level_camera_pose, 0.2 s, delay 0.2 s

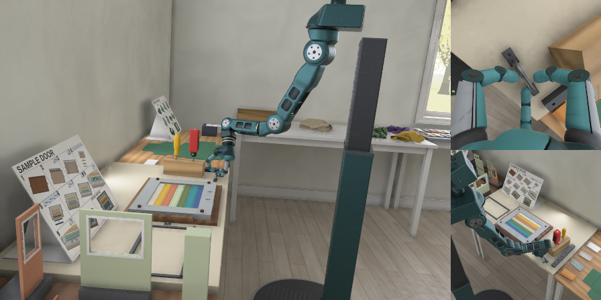R -4 559 1771, -31 95 3, -38 -15 91, 28, tips 0 -23 136, 19 11 136, -19 11 137. Base. Camera 1379, 2 24 97, 100 -7 0
R499640693469595503462485591028t500500500i500500500m500500500 B500500500

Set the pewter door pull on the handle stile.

R499641693469595503462485591022t500506500i496498500m504497500
